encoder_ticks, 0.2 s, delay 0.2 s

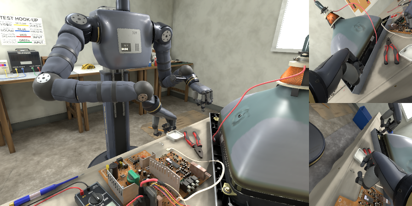R joints 47 32 -70 98 72 -59 -45, 456 -25 743, 14 -2 -99, -14 99 -4, 7, tips 17 32 106, 18 63 108, 6 44 74, -10 40 66, -22 39 60. L joints -17 18 -5 135 3 -61 15, 435 225 802, 32 1 -95, -95 5 -32, 0, tips 21 -44 80, 18 -47 124, 6 -44 75, -10 -40 66, -22 -39 60. Torso joints 645. Base. Camera 955 -409 1108, -78 53 -34, 55 83 2
2584,2408,1255,3168,2865,1375,1531,7,17,32,106,18,63,108,6,44,74,-10,40,66,-22,39,60,1857,2257,1994,3588,2077,1349,2222,0,21,-44,80,18,-47,124,6,-44,75,-10,-40,66,-22,-39,60,645,0,0,2048

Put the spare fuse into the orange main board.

2560,2397,1244,3123,2868,1403,1477,7,17,31,107,17,63,107,6,44,74,-10,40,66,-21,40,59,1857,2257,1994,3588,2077,1349,2222,0,21,-44,80,17,-47,124,6,-43,74,-10,-40,66,-22,-38,60,645,0,0,2048
